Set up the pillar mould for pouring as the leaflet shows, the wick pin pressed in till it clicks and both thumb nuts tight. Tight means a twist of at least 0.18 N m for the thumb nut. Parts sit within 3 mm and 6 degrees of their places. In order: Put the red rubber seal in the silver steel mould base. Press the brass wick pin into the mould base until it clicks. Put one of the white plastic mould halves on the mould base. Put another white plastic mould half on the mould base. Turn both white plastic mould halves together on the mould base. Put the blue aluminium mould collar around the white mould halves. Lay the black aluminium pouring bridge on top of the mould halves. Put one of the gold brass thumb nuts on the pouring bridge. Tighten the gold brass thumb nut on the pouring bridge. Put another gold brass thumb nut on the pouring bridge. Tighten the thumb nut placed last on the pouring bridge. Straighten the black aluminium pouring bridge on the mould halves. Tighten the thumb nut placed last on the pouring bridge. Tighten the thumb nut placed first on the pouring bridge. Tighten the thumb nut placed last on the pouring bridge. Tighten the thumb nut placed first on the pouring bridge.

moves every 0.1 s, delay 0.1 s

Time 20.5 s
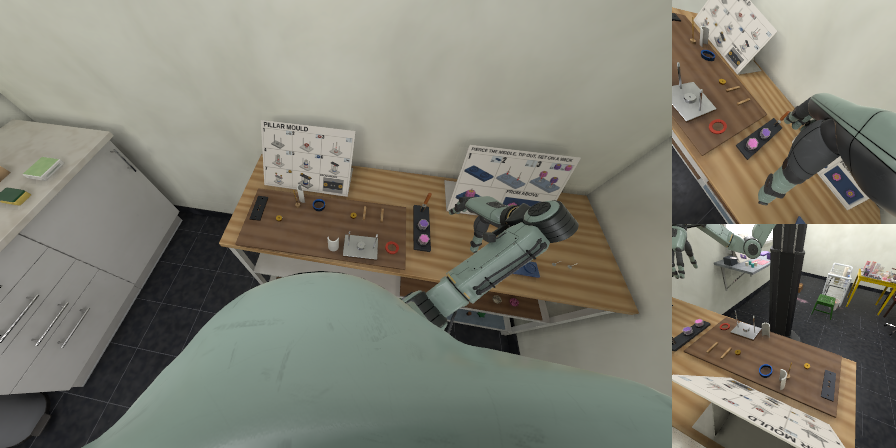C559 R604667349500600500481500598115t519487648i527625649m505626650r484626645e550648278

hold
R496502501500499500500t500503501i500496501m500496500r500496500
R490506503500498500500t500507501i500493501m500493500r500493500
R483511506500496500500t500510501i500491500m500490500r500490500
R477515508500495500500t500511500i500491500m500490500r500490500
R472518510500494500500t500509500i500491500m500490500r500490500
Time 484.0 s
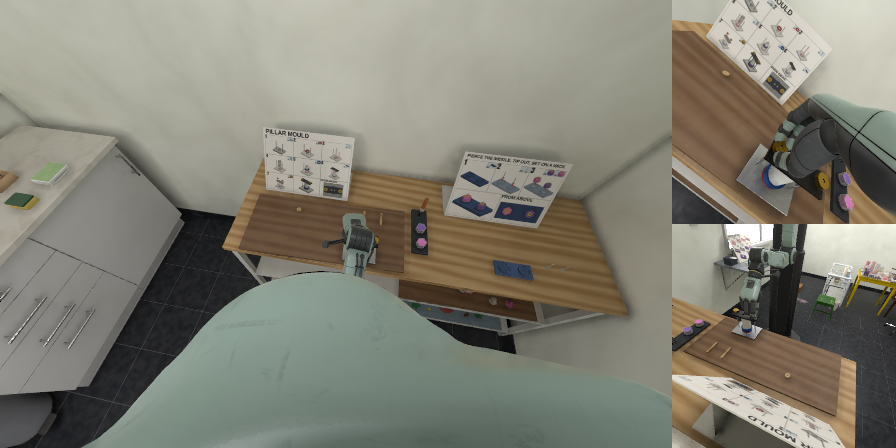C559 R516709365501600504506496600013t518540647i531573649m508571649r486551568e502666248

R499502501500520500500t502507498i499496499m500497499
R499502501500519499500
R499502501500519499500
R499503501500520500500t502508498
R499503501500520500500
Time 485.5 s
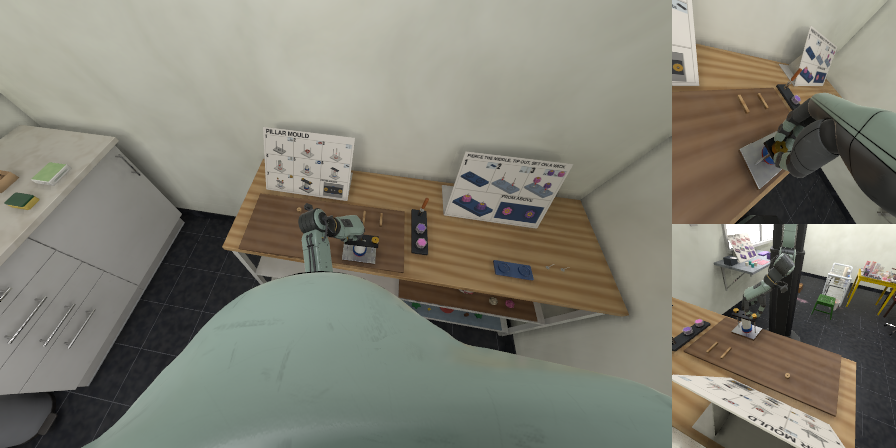C559 R516710364504600502593495537012t517540648i531572650m507570649r486551568e499665263

R500501502499519500500
R500501502499519500500
R501501501500520500500
R501501501500519500500
R501501502499517500500
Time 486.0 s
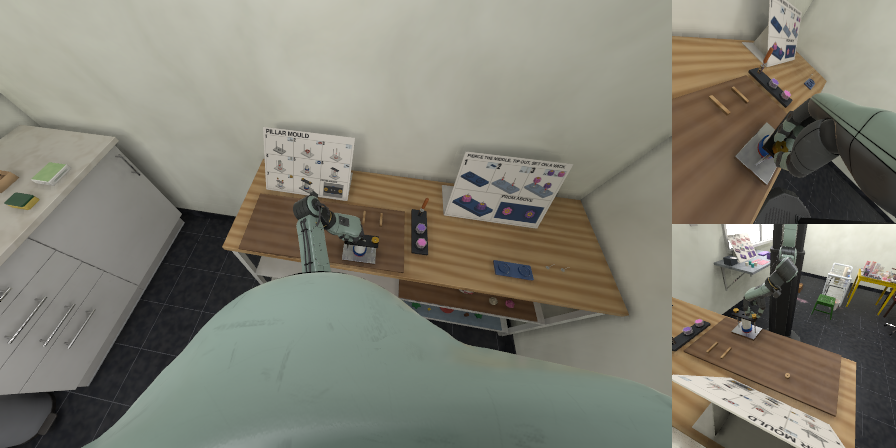C559 R516710364505600501600495501011t517540648i531572650m508570649r486551568e497662275

R501501502499514501500
R501501501500510501500t504510498
R501500501500506500500t503509498i499496499
hold
R501501501i499496499m500497499
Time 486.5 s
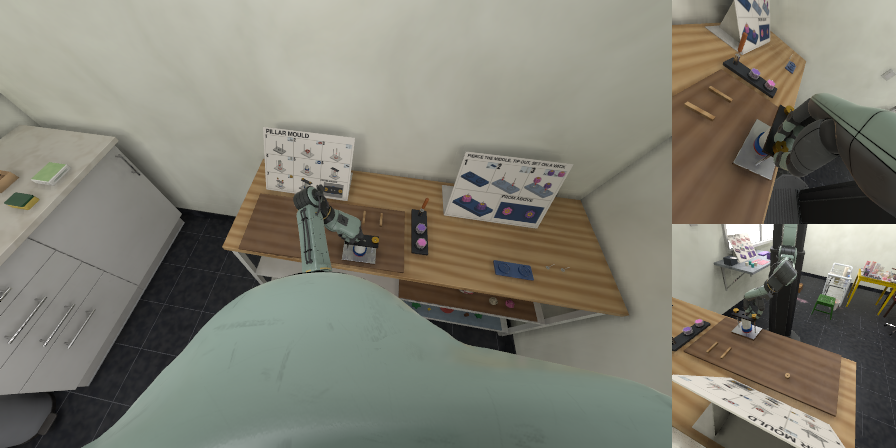C559 R516710364505600499597495478012t518540648i531572650m508570649r486551568e496660283

hold
hold
Rt502505499i499498499m500499499
Rt500501500i500499500m500501500
Rt500499500i500501500m500502500r500500501
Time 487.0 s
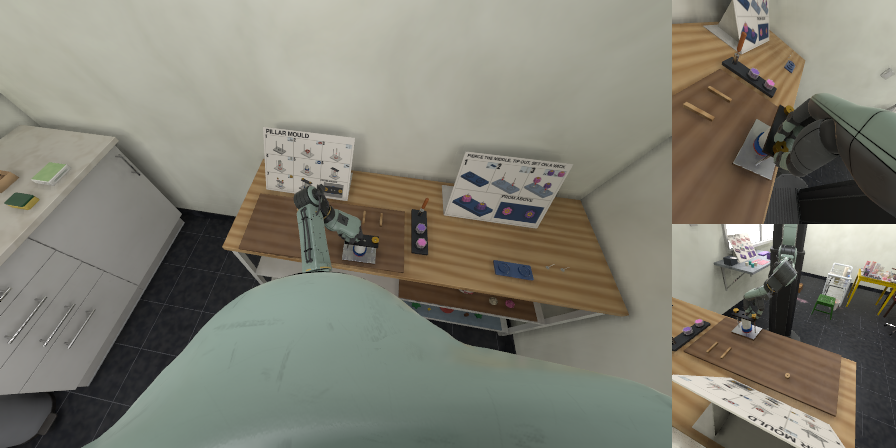C559 R516710364505600499597495478012t517540648i531572650m507570649r486551568e496659283

Rt501499500i500502500m500502500
Rt501499500i500503500m500503500
Rt501499500i500503500
Rt501495499i500506500m500506500r500499502
Rt502490500i500510500m501508501r500498506
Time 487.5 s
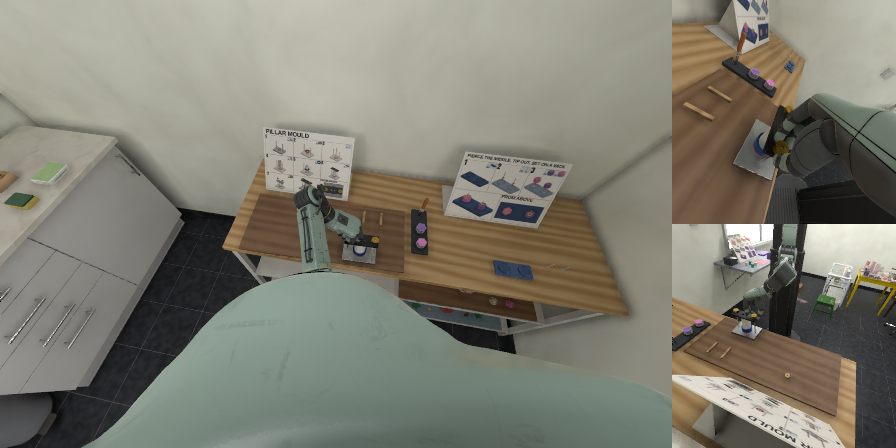C559 R516710364505600499597495478018t517537648i531574650m507574649r486551569e496659283

Rt502492500i499510500m501507501r500499506
Rt501497501r500499506
Ri500501500m500502500r500499505
Ri500498500m500502500r500499504
hold
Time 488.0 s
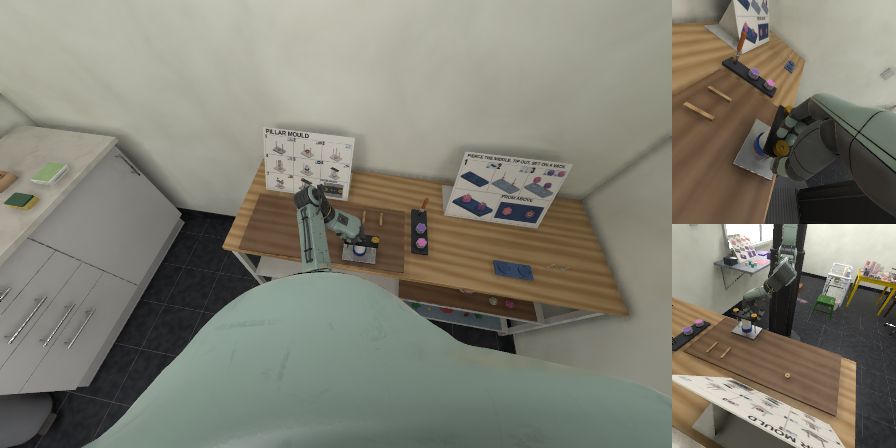C559 R516710364505600499597495478035t519529649i530585650m508582650r487549577e496659283

hold
R500500500500497500500
R500500500500494500500
R500499499500490500500
R500499499500486500500
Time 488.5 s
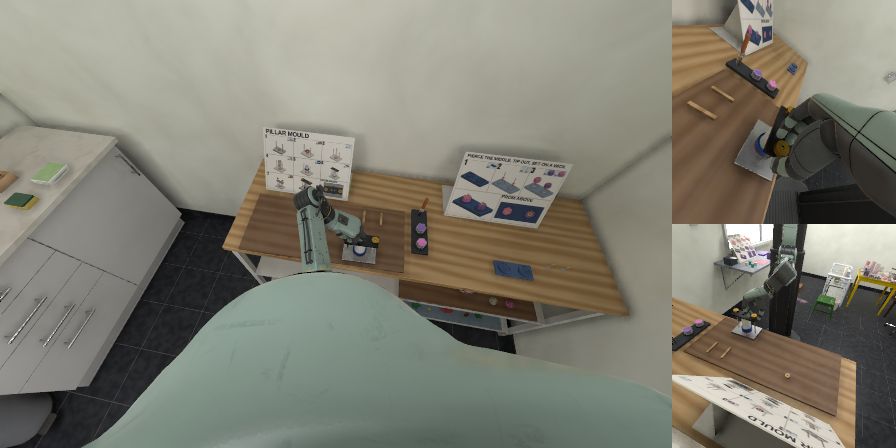C559 R516710365505600499598495482034t519530649i530583650m508583649r487549579e496660282

R500499499500484500500
R500500499500482500500
R500500500500481500500
R500500499500481500500
R500499499501481500500
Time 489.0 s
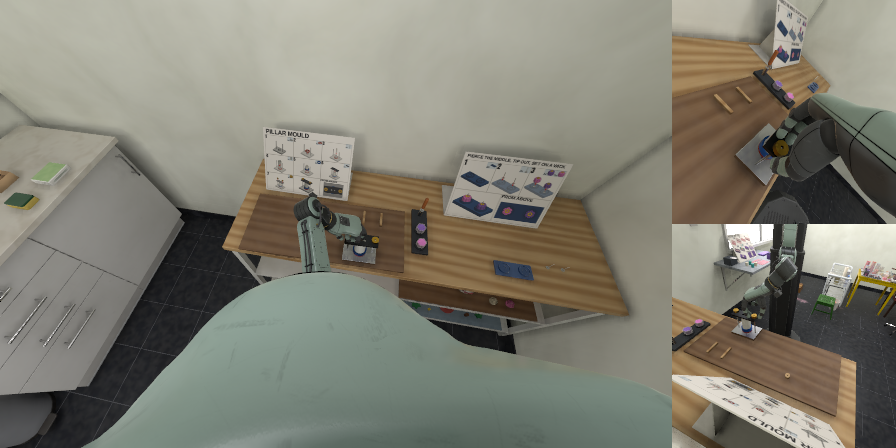C559 R516710364505600500599495514034t519530649i530583650m508583649r487549579e497663272

R500499499501481500500
R500499499500481500500
R500500500500481500500
R500500500501482500500
R501500499501482500500
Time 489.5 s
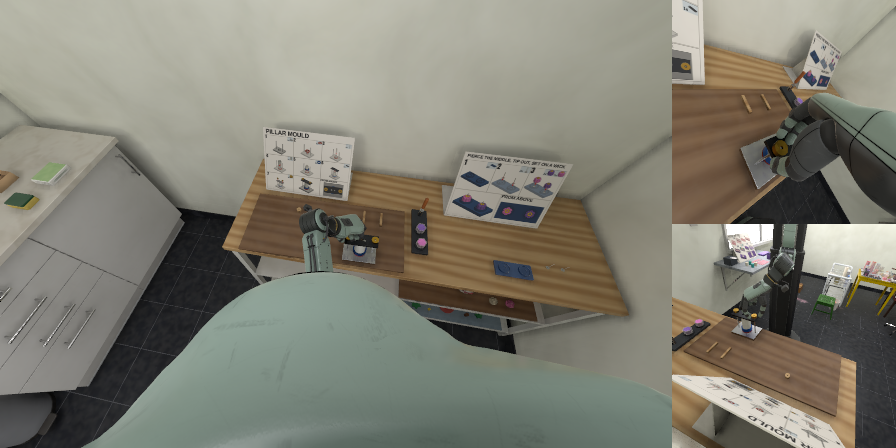C559 R516709364504600501587496549034t519530649i530583650m508583649r487549579e500665261

R501500499500481500500
R501500499500481500500
R500499500501481501500
R500500499500481501500
R500500500500482500500
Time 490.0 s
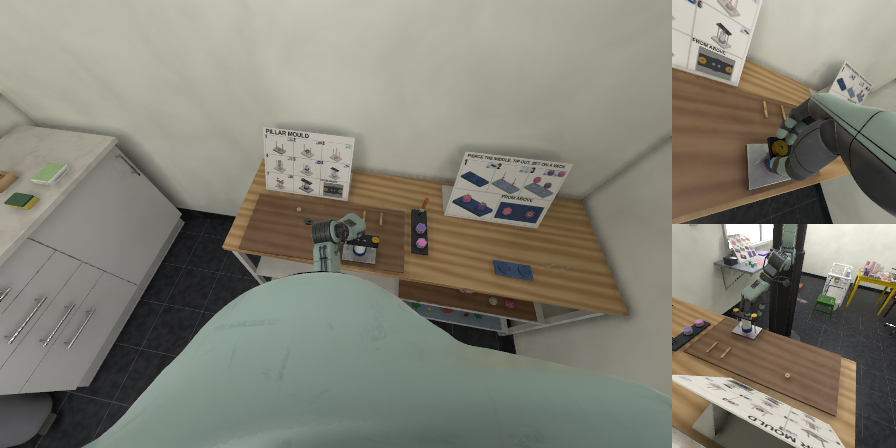C559 R516709364503600503564496577034t519530649i530583650m508583649r487549579e502666251

R501500500501482500500
R501500500501481500500
R501500499500481500500
R500500499500481500500
R500500500500481500500
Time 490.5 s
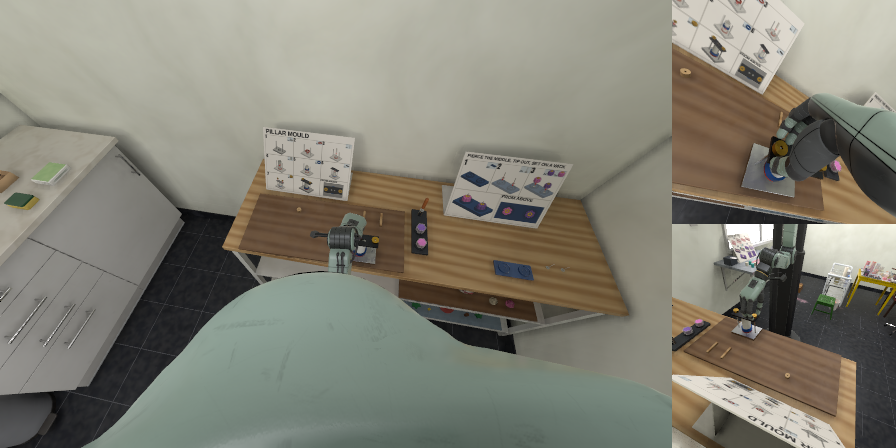C559 R516709364502600504532496594034t519530649i530583650m508583649r487549579e502666247

R501500500500482501500
R501500500500482501500
R501501500500481500500
R500500500500481500500
R500499500500481500500
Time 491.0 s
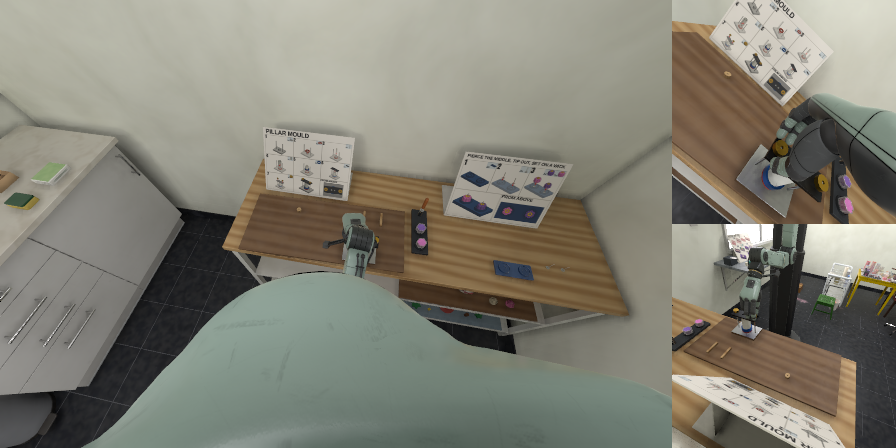C559 R516709364501600504497496600034t519530649i530583650m508583649r487549579e502666249

R500500500500481500500
R501500500500481500500
R501499501499481500500
R501500500499482500500
R501501500500482501500
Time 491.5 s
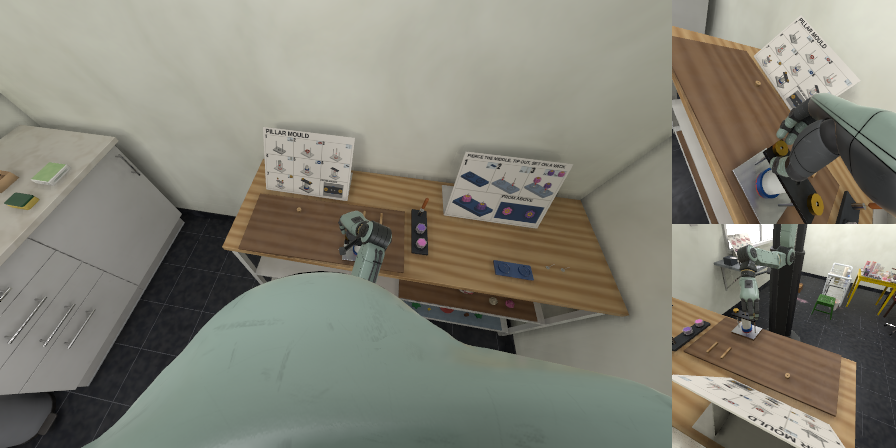C559 R516709365500600504461496592034t519530649i530583650m508583649r487549579e505666256

R501501500500481501500
R501500501499481500500
R500500501499481500500
R500500500499482500500
R500500500500483500500
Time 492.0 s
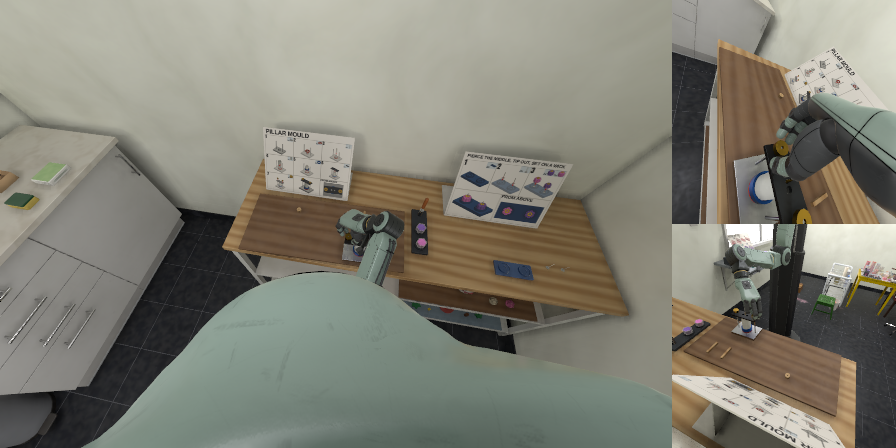C559 R516709365498600504431496572034t519530649i530583650m508583649r487549579e509664266

R500500501500485500500
R500500500499489500500
R500500500499492500500
hold
hold
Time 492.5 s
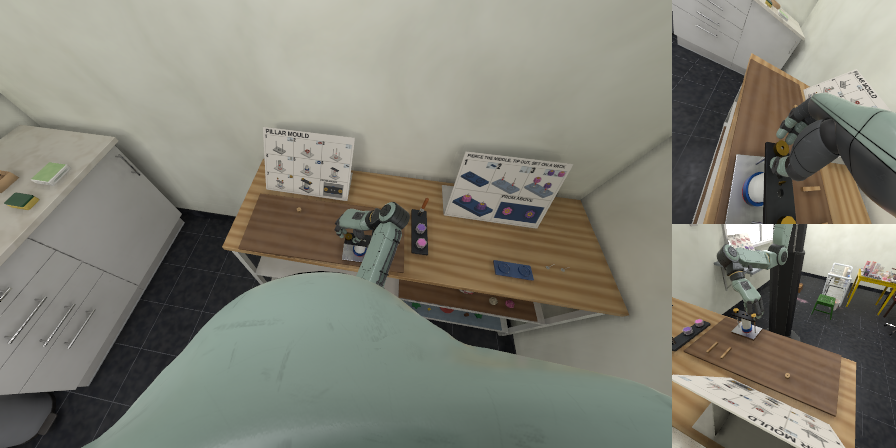C559 R516709365497600503415496552034t519530649i530583650m508583649r487549579e513662273

hold
hold
hold
R500502501
R500503501
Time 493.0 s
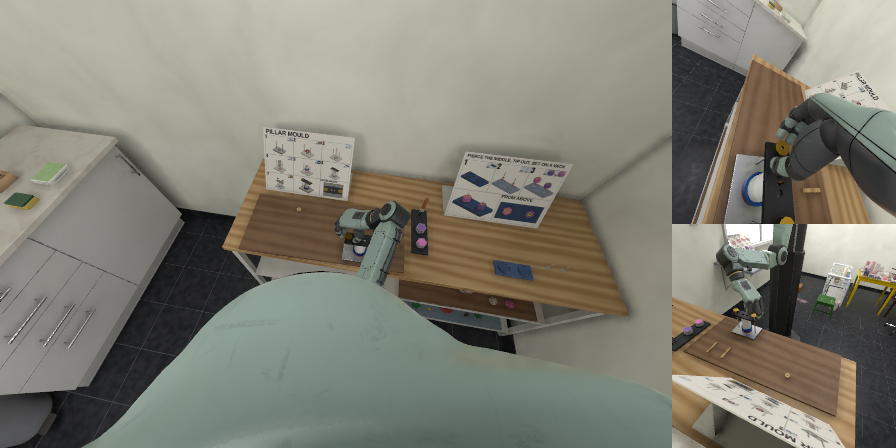C559 R516709365497600502414496552034t519530649i530583650m508583649r487549579e513662273

hold
hold
R500499500500499501500t500498500i500502501m500502501
R500495500
R500490501500499500500i500501500m500501500
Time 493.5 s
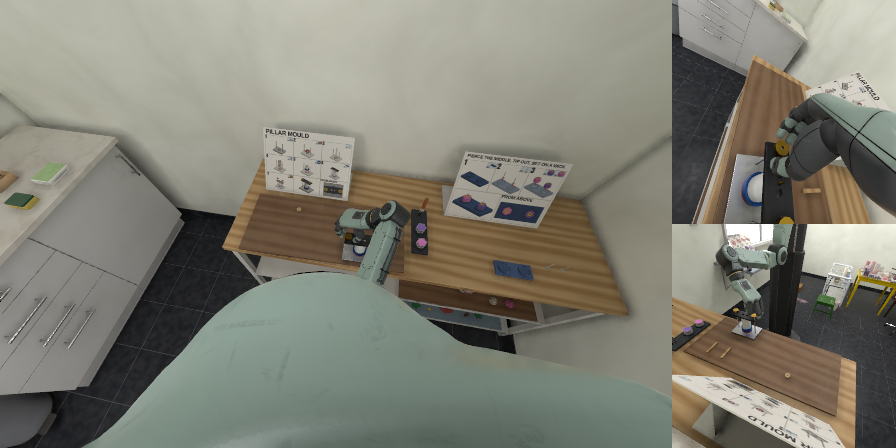C559 R516709365497600502414496551036t519529649i530584650m508584650r487549579e513662274

R500487500500498500500
R502487499500497500500
R505489500500497500500
R510493500500496500500
R515498499500495500500
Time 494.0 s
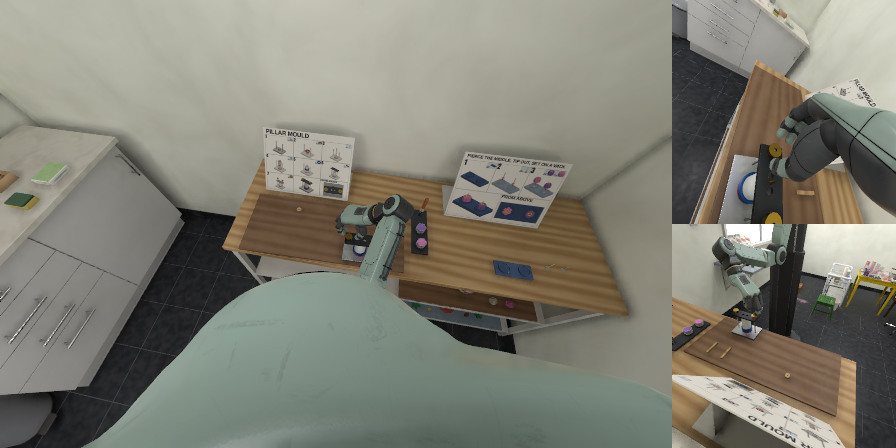C559 R518703365497600502412496547038t519528649i530585650m508584650r487549579e514661276

R517500498500495500500
R516500498500495500500
R516499498500495500500
R516499498500495500500
R517499498500495500500
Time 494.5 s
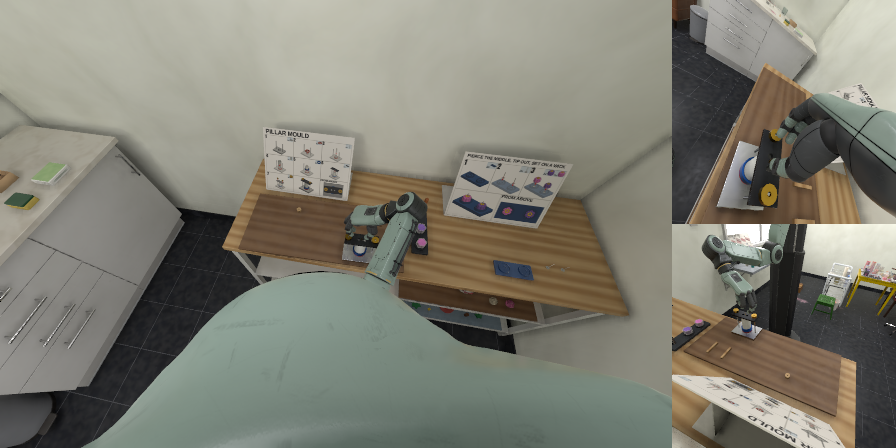C559 R527702364496600502408496538038t519528649i530585650m508584650r487549579e519659280

R517500498499495500500
R517500498499495500500
R517500497500495500500
R516500497500495499500
R515500497500495499500
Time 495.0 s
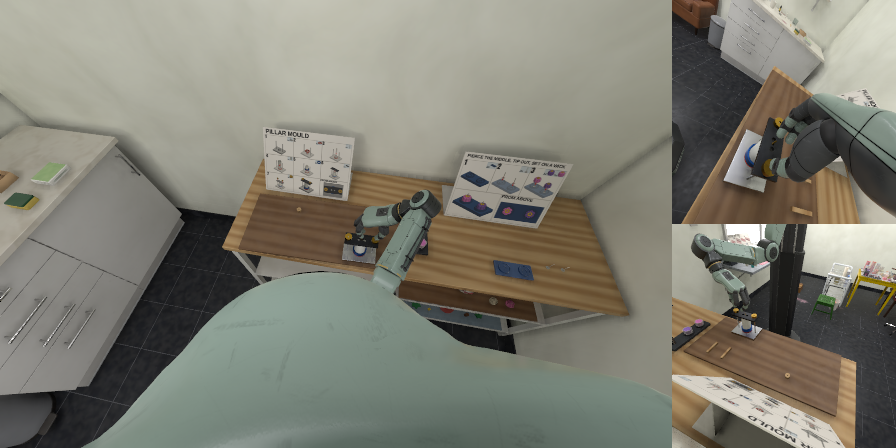C559 R536702362496600502404495529038t519528649i530585650m508584650r487549579e524656284

R514501498500494500500
R512503498499493500500
R507506499499492500500
R503509500500491499500
R500510500500490499500
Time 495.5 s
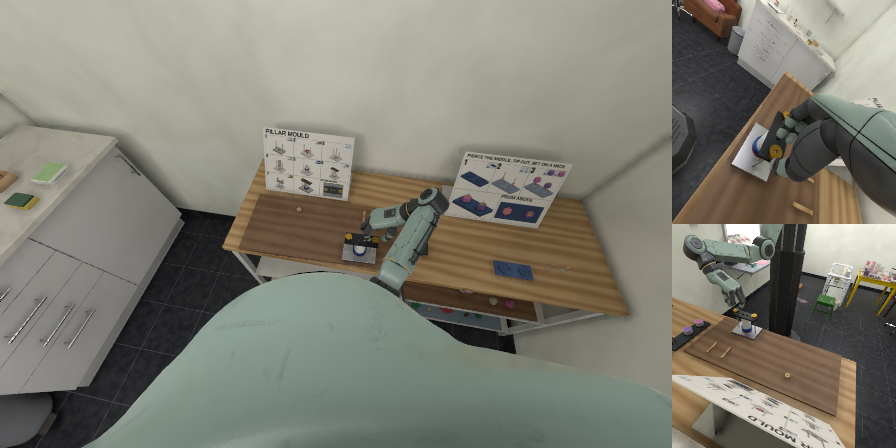C559 R542704361496600501401496516038t519528649i530585650m508584650r487549579e529653289

R499510500500491500500
R499508501500493500500
R500507500500495500500
R500504500
hold
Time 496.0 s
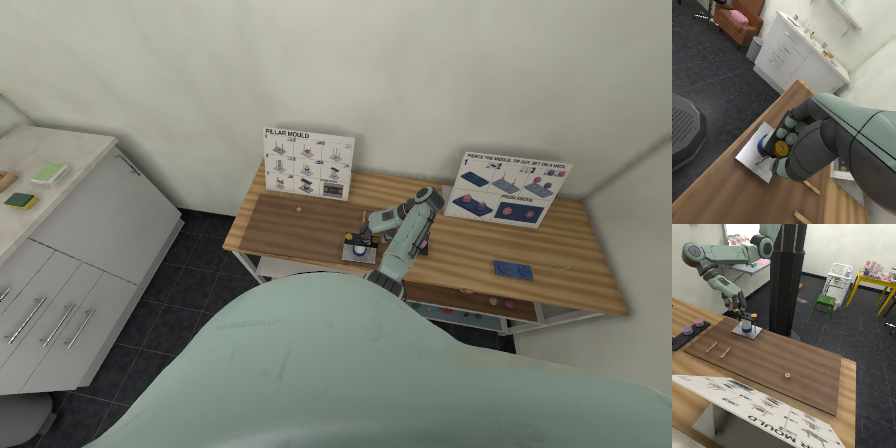C559 R542709361496600500400496502038t519528649i530585650m508584650r487549579e530651293

hold
R499501500
R499503500
hold
hold
Rt500503500i500499500m500499500
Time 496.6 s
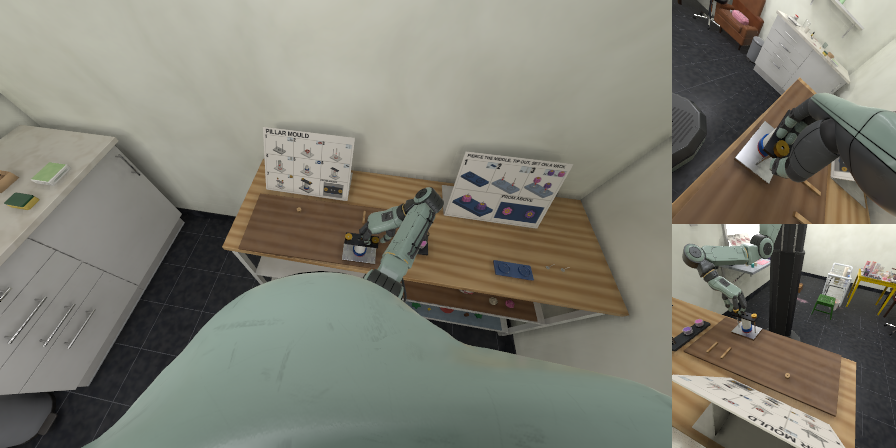C559 R542710361496600500400496502037t519528649i530585650m508584650r487549579e530651293

Rt500506500i500495500m500495500
Rt500509500i500492500m500492500
Rt500511500i500490500m500490500
Rt500505500m500495500
Rt500498499i500495500m500499500
Rt501508498i500498499m500497499
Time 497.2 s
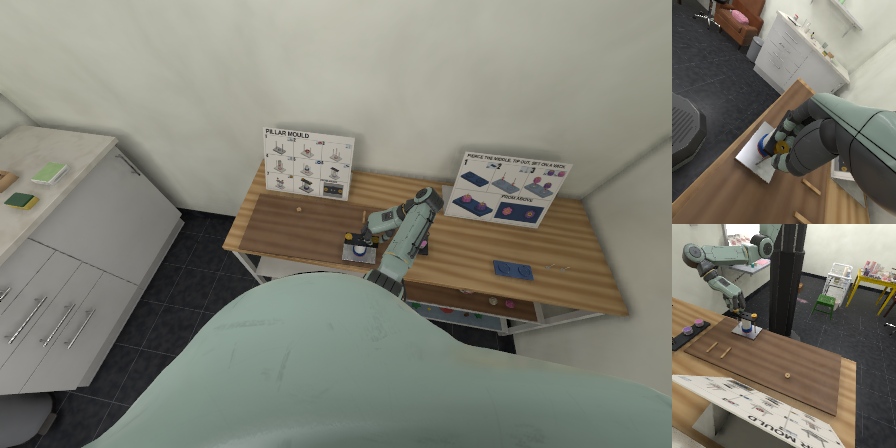C559 R542710361496600501400496502022t519535650i531576650m508576650r487549579e530651293

Rt502519495i499493498m499492497r500500497
R500501500t503529491i498489496m499487495
Rt503528490i498488496m499487495r500500496
Rt504526490i498488496r500500497
Rt504525491r500500497
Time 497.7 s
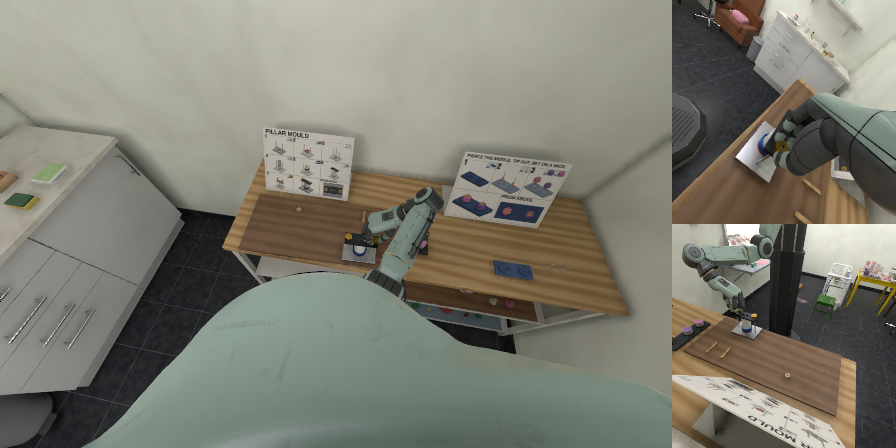C559 R542710361496600501400496502012t518541648i530573649m507572649r487549576e530651293

Rr500500497
Rt504523491m500492496r500501497
Rt504522492i498490497m500493497r500501497
Rt504519493i499492497r500501497
R498500500500503500500m500494497r500501497
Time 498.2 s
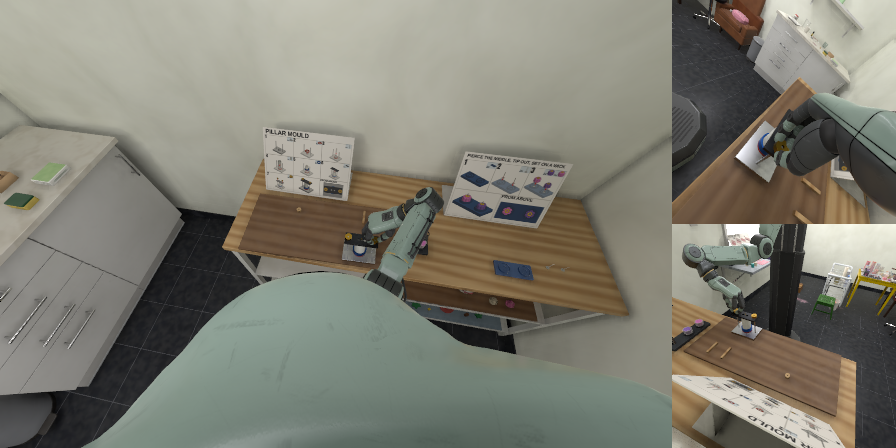C559 R542710361496600501400496502010t518542648i530572649m507571648r487550571e530651293

R498500500500507500500t504518494
R498500500500509500500t504518494i498493498r500501498
R498500500500510500500m500494498r500501499
R498500500500510500500
R498500500500509500500
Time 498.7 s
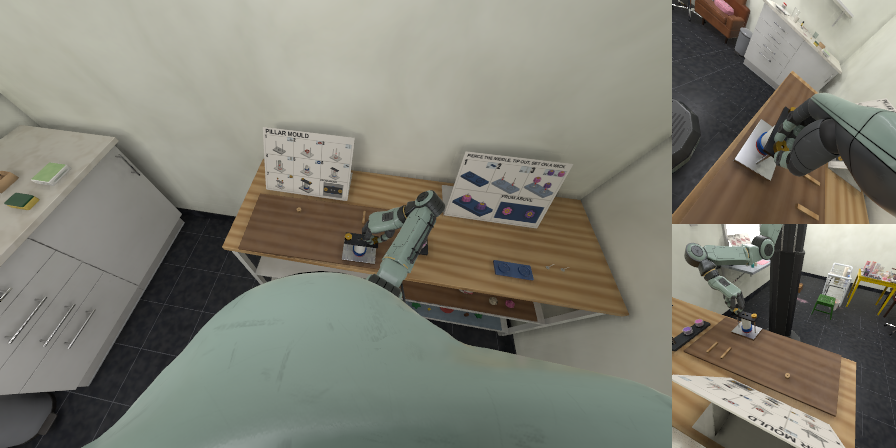C559 R542710362496600501401496514011t517542648i531572649m507571648r486551567e529653290

hold
hold
R499500500501504500500t505516495m500496498
R499500500500507500500
R499501499500509500500
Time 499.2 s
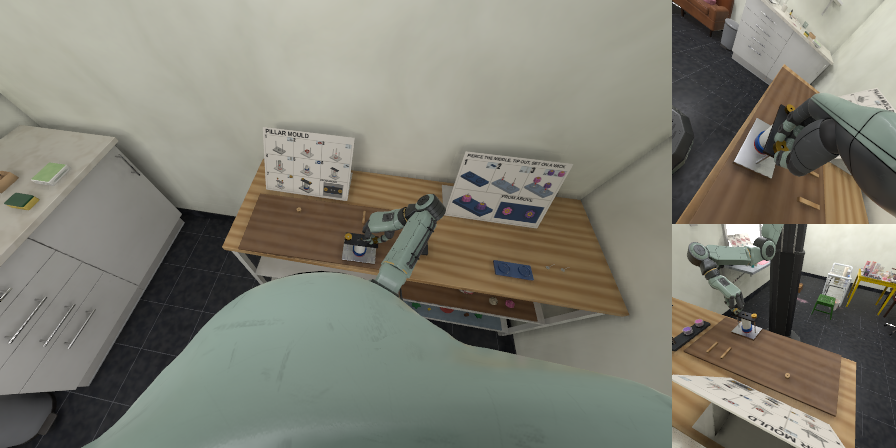C559 R542710361497600501403496524010t517542648i531572649m507570648r486551567e527655287

R498501499500510500500t504516495m500495498
R498501500500511500500t504517495
R498501500500511500500
R498501499501510500500i499491497
R497501499500508500500
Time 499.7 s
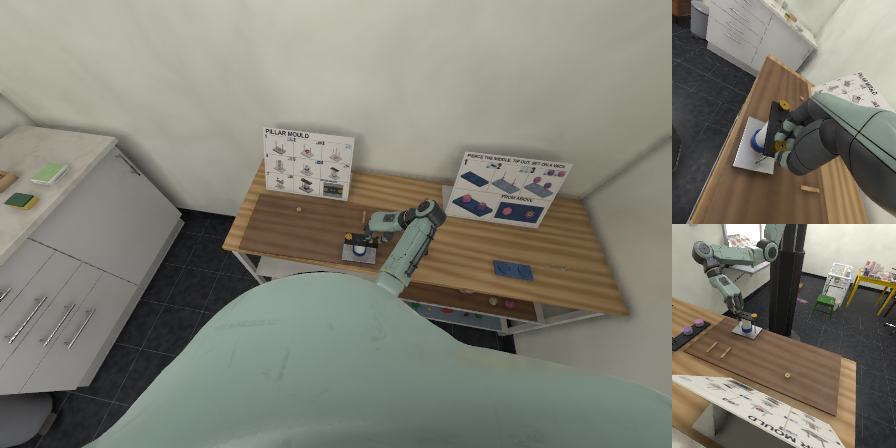C559 R542710362497600502409497542010t516542648i531574650m507569648r486551567e525657282

R497501499t506515495
R497501499500501501500t506514496i498492498
Rt507513496i498493498
Rt507513497m501499500
R498501498t506509498i499495499
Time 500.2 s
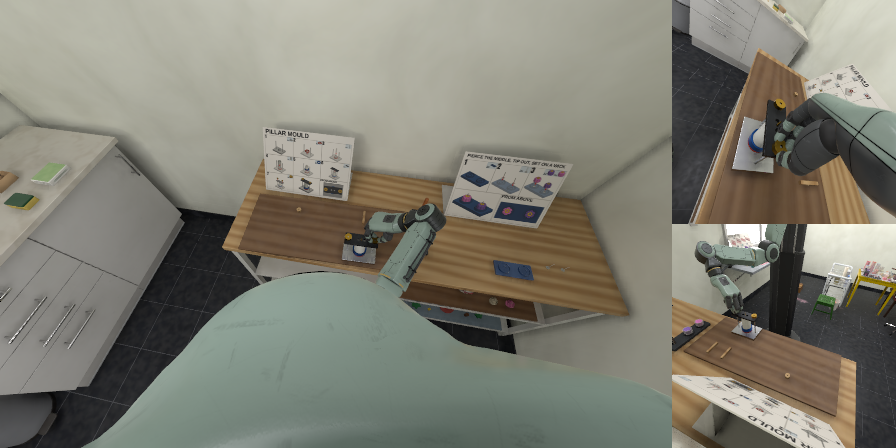C559 R542710362497600503413496548009t514542647i531573650m507567647r486551567e524658279

Rt502503499i500498499m500501500r500500501
Rt500499500i500500499
Rt500499500i500501500m499501500
Rt501499500i500502500m500502500
Rt502499500m500502500
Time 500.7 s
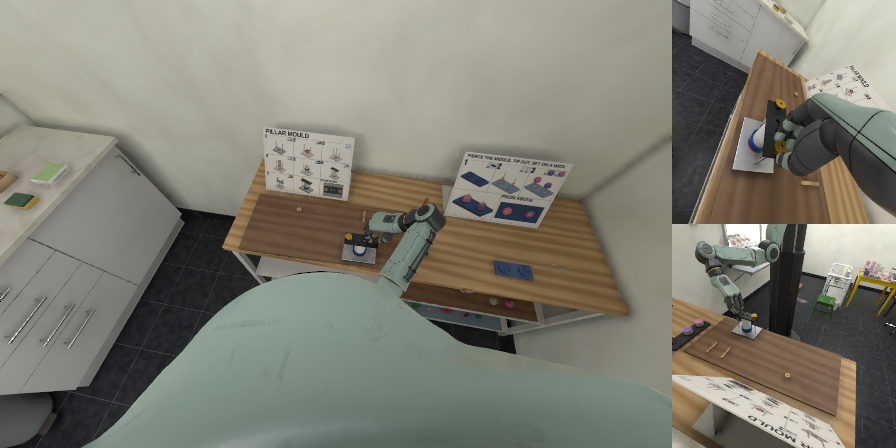C559 R542710362497600502413496548011t513541648i531574649m507568647r486551568e524658279

Rt502497500i500504500m500504500
Rt504493500i500508500m500509501r500498504
Rt505490501i500511501m501514502r500499506
Rt504493501i499510501r500499506
Ri499508501m501504501r500499506
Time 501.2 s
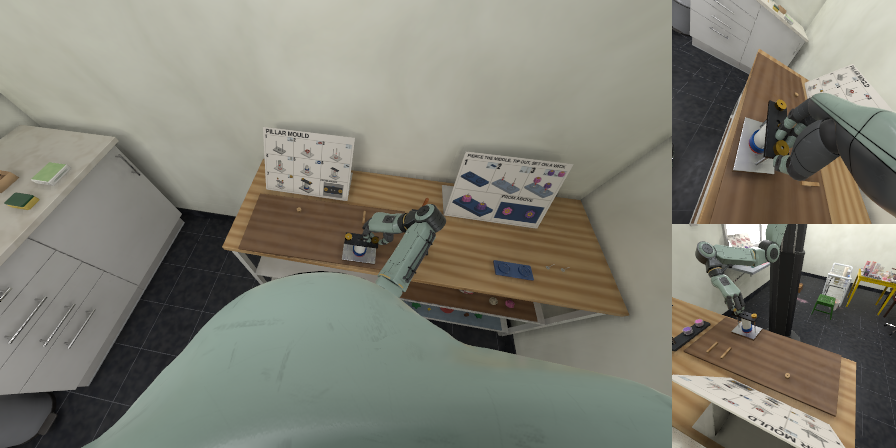C559 R542710361496600502413496548028t517533648i531581649m507579649r487550572e524658279

Rt501500500i499505500r500499505
Rr500499504
Ri500501500
Ri500499500
Ri501496500
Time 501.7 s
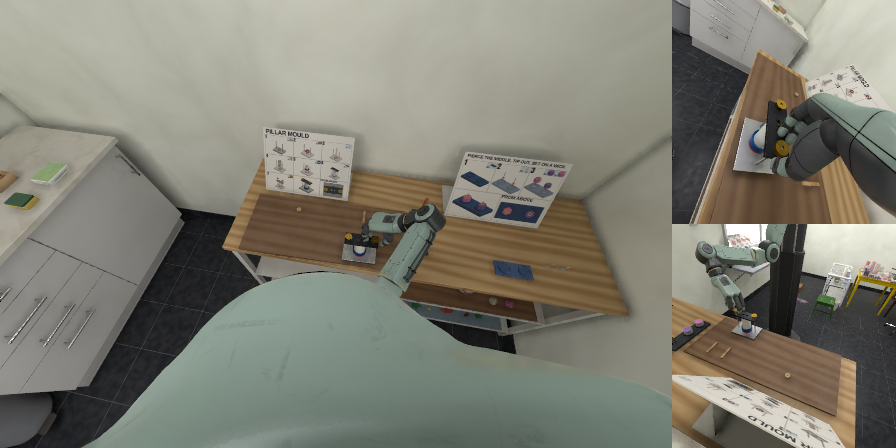C559 R542710361496600502413496548037t519530649i530588650m508583650r487548579e524658279

Ri501495500
Rt500501500i500499500m500499500
Rt500505500i500497500m500495500
Rt500508500i500495500m500492500
Rt500510500i500491500m500490500
Rt500504500i500489500m500495500
